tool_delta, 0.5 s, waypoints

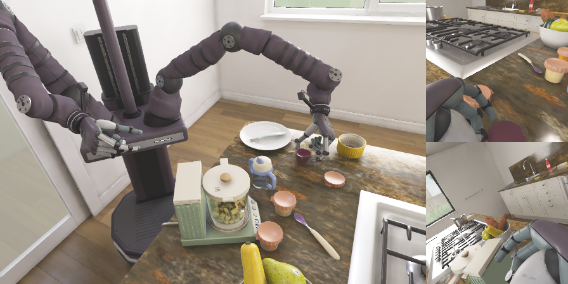R -237 403 584, 90 41 12, 17 -9 -98, 47, tips 15 -2 140, 15 85 141, 7 35 80, -9 32 70, -22 32 63. L 274 598 716, -53 81 -27, -46 0 89, 37, tips 15 -5 131, 15 -80 132, 7 -35 77, -8 -32 68, -22 -33 60. Camera 627, -4 59 81, 100 7 0

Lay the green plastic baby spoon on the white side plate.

R500500500501498500501t500500500i500500500m500500500r500500499l500500500 L503500507500500500501t499500500i500500500m499499504r500500501l500501502
